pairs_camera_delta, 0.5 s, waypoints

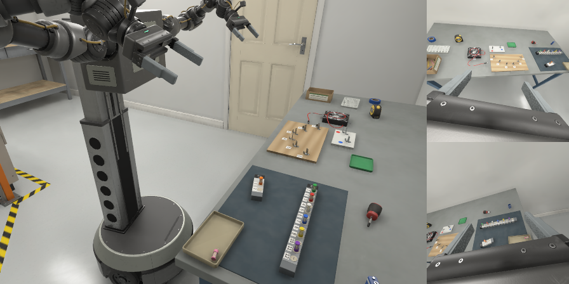R -61 -159 587, 84 54 -6, -39 52 -76, 110. L 179 -525 1363, 60 77 -19, -68 38 -62, 110. Camera 571, 0 -88 -47

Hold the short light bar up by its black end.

R: position x=-1 y=+113 z=+60 | L: position x=-1 y=+112 z=+59 rotation rx=-0.1 ry=+0.0 rz=+0.0
